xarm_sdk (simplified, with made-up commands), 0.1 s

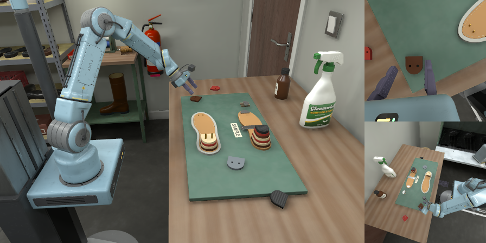R 509 328 75, 63 -21 -75, -31 -95 0, 60. Base. Camera 456 -762 584, 0 85 -52, 100 -3 -4
arm.set_servo_cartesian([509.0, 327.9, 75.1, 180.0, -41.3, -18.3])
arm.set_gripper_position(713)
base.move(0.0, 0.0, 0.0)

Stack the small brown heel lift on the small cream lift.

arm.set_servo_cartesian([505.6, 339.6, 64.2, 180.0, -41.6, -23.9])
base.move(-0.1, 0.0, 0.0)
